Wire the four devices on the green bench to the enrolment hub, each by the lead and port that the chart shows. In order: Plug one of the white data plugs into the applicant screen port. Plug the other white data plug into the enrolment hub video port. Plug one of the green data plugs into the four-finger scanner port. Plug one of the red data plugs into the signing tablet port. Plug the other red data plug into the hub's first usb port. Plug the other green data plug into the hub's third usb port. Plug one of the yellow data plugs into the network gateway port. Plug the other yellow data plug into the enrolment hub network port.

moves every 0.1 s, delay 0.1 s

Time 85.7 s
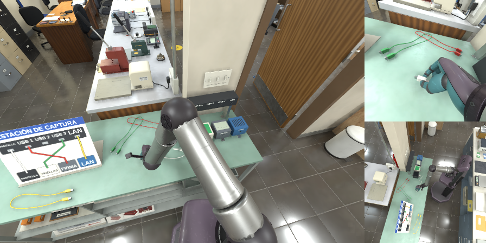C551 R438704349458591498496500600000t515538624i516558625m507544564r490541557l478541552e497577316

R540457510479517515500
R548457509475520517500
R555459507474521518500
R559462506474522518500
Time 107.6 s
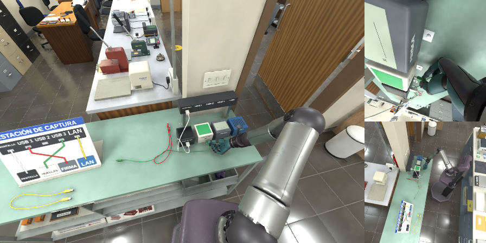C551 R537702371401506515506600498000t516535624i516555625m507545562r490543555l478542551e588591322

R498500504
hold
R499499502
hold
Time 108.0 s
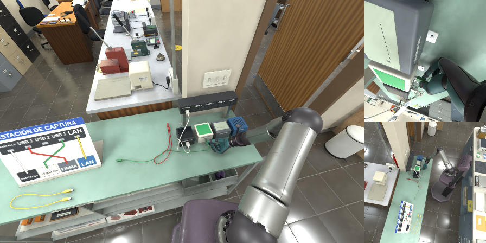C551 R537702372401506514505600498000t516535624i516555625m507545562r490543555l478542551e588592323

R500499501
R501499501
R500498501
R500498502
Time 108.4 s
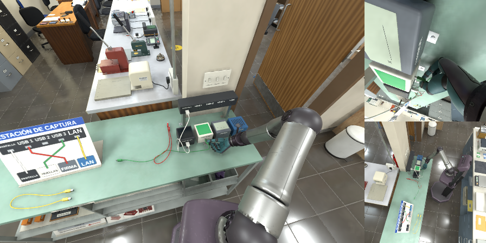C551 R537702373401506514505600498000t516536624i516555625m507545562r490543555l478542551e588593323

R498499503t502521492i504479490
R498499504t503525489i505475487
Rt503529487i506471485
Rt505532484i507468481
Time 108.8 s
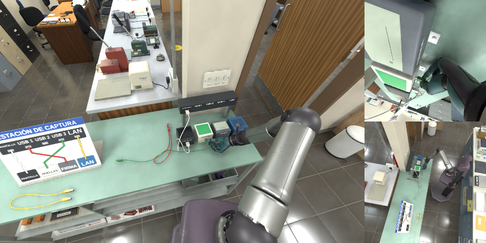C551 R536702374401506513505600498000t515536624i516555625m507545562r490543555l478542551e587593323

Rt506535481i508465478
Rt506536480i509463476
hold
hold
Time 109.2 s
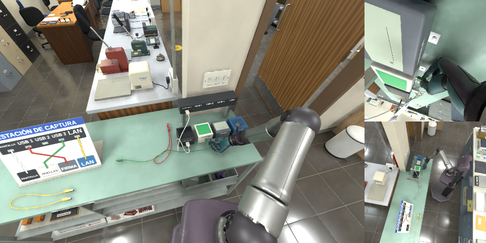C551 R536702374401506513505600498000t515537623i516555625m507545562r490543555l478542551e587593324

R498499503t506537479i509461474
R497498504
R496498506i509461473
R495497508
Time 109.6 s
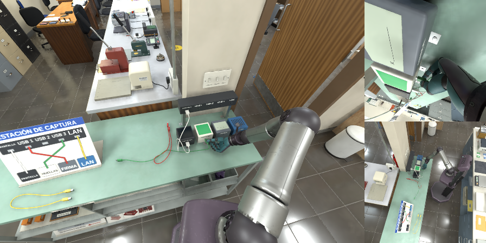C551 R536702374401506513505600498000t515538623i516556625m507545562r490543555l478542551e587593324

R494496509
R494495511
hold
hold
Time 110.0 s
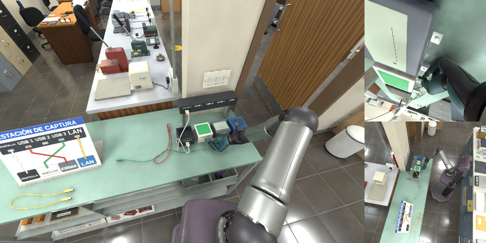C551 R535702376401506513506600498000t513540622i516558625m507545562r490543555l478542551e586593325

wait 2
R497497507
R497496508
R497496509
R496496510
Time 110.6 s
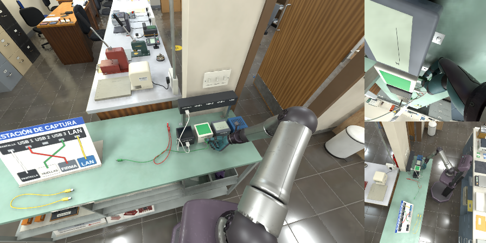C551 R535702376401506513506600497000t513540622i516558625m507545562r490543555l478542551e585593325

hold
hold
hold
R498497504t507526487i507466482
R498497501t502509497i502488496
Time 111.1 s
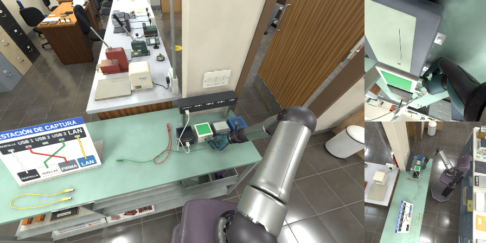C551 R535702377401506513506600497000t511541622i516559626m507545562r490543555l478542551e585593326

R499497498t500499500i500501500
R499497495t500497500i500503500
R500497495t501495500i500504500
R500497495t500496500
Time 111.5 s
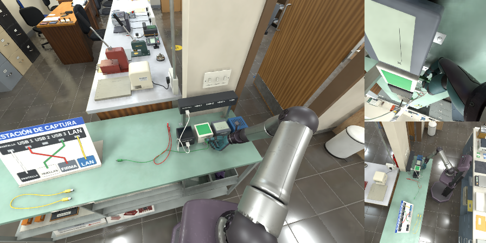C551 R535701376401506514505600498000t511539622i515562626m507545562r490543555l478542551e586592324

Ri499501499
R501498498t500499500
R508497497
R516496494
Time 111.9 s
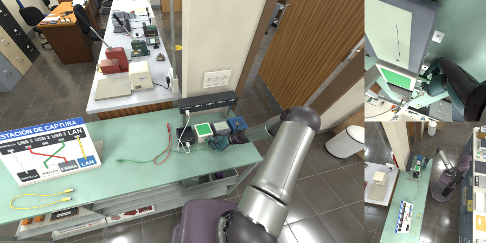C551 R536701375401506514505600498005t511535622i515565625m507545562r490543555l478542551e587592323

R522495490
R524494487i500498500
R519494485t500499500i500498500m500500501r500499501l500500501
R514494486t502497501m500499505r500498504l500498504
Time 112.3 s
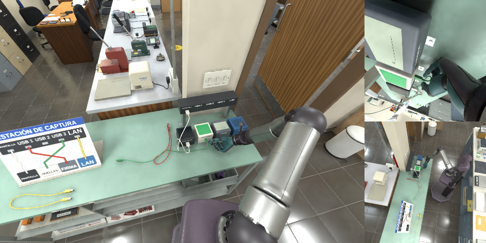C551 R542699372401506514505600498005t511535622i515565625m507545562r490543555l478542551e589590321

R507496490t503496502m500499504r500497505l500499503
Rt503497502m499499507r500499506l501498505
R501499497r500499503l500500503
Rt501499501m500500503r500500502l500500503
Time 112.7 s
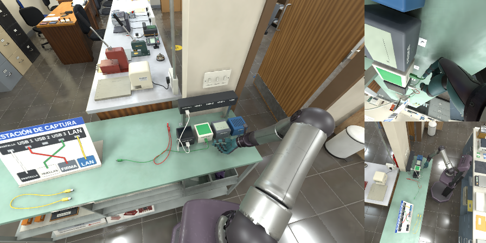C551 R545698369401506514505600498007t514531624i515564625m507543568r490540561l478540555e591589319

Rm500500502r500500502l500500502
Rm500500502
R499494495499500499500t501497500i500502500m500500502r500500502l501500501
R498484487496499496500m500500502r500500502l501500501
